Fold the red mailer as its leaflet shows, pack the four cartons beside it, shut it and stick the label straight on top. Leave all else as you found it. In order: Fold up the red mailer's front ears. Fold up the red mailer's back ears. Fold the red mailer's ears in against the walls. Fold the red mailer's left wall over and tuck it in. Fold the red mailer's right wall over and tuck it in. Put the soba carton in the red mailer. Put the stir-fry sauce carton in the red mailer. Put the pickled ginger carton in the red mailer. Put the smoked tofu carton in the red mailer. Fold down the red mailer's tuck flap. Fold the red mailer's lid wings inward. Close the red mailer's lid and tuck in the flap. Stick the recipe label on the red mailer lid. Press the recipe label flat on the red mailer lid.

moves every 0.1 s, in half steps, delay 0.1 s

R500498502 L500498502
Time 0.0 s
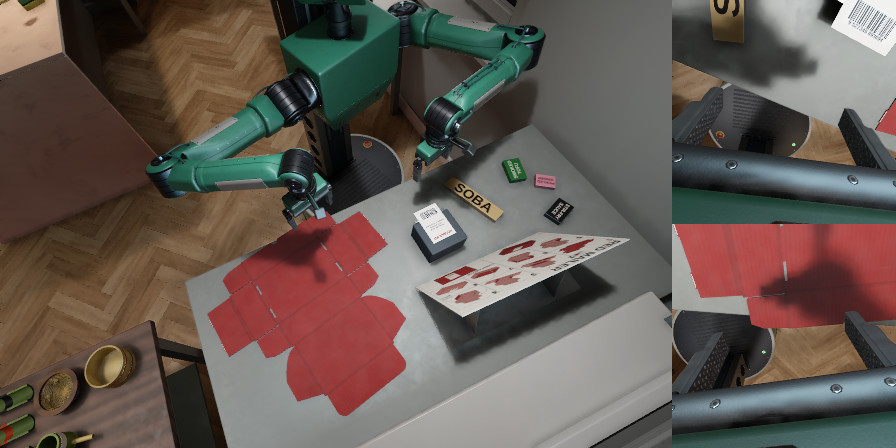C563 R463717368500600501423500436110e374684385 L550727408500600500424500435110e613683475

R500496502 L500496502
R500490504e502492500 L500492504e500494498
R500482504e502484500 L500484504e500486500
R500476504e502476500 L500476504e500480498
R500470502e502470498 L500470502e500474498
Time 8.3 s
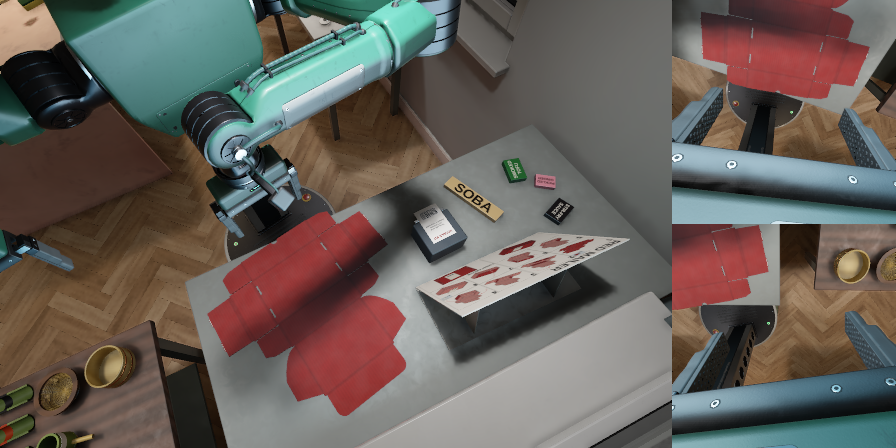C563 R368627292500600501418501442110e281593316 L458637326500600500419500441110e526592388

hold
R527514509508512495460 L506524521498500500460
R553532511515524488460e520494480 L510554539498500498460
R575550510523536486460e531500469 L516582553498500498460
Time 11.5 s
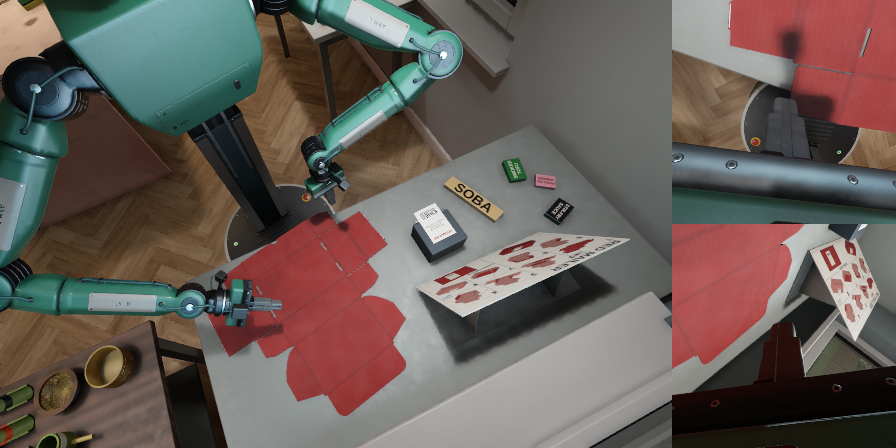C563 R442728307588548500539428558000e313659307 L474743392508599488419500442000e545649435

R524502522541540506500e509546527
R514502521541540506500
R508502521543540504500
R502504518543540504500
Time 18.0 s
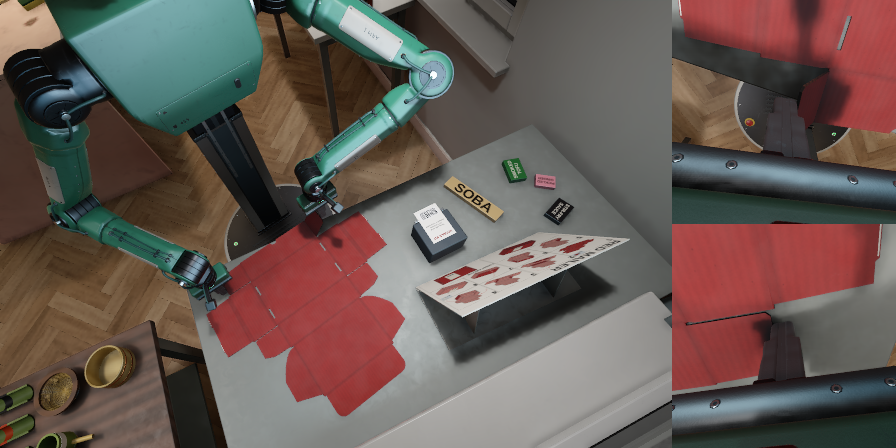C563 R386764328500600499418500442000e303695368 L461749381497600498419497442000e535656419

L435540454488500515500e462544478
L455550471493500511500
L472552483496500504500
R502498504 L485542491
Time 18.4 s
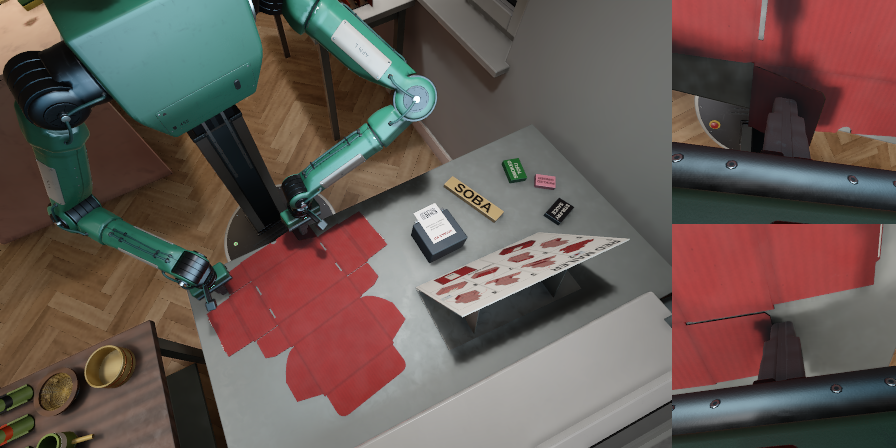C563 R386764328500600500418500442000e303695368 L448758372489599493419487442000e527665415

R507496507 L494528497
R507490507 L500512500
R509482507
R513466511
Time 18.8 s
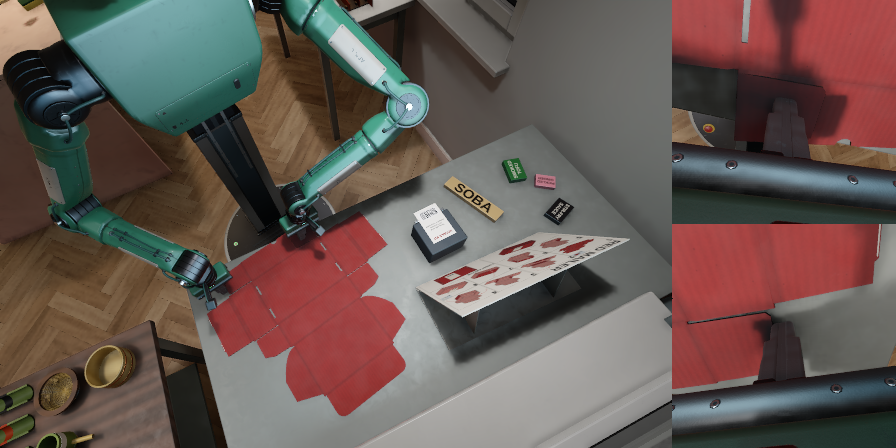C563 R386763328500600499418499442000e303695368 L447762372489599492419486442000e526666415

R520450516
R535442527
R550446537
R567464549505500493500
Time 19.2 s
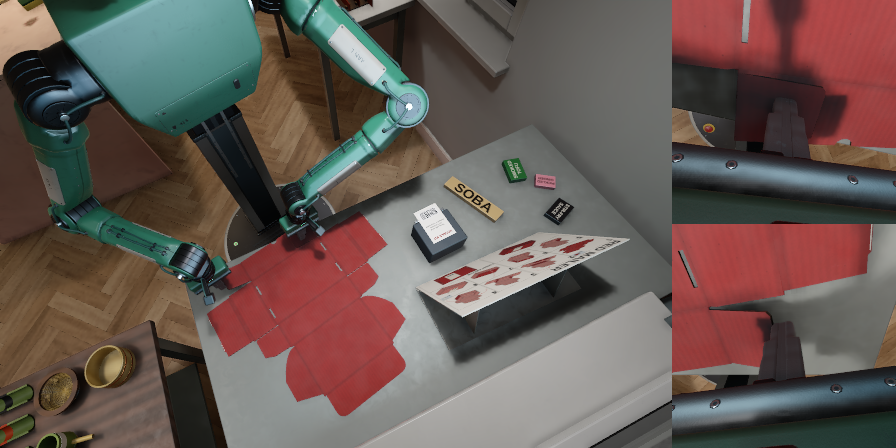C563 R390752331499600499418498442000e306697367 L447762372489599492419486442000e526666415

R578490556509500489500
R576512552510500485500
R565528550510500485500
R552544541507500487500
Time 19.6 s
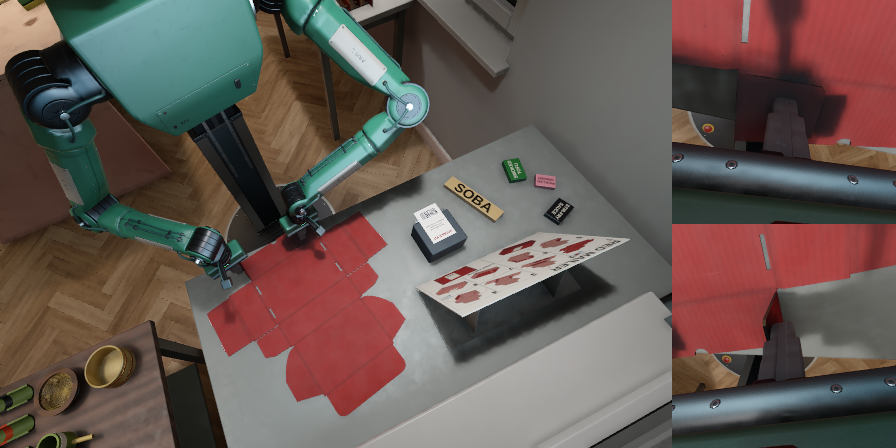C563 R406751342507600505418508443000e316703372 L447762372488599492419486442000e526666415

R539554528505500491500
R522544518
R509526507
R502512504
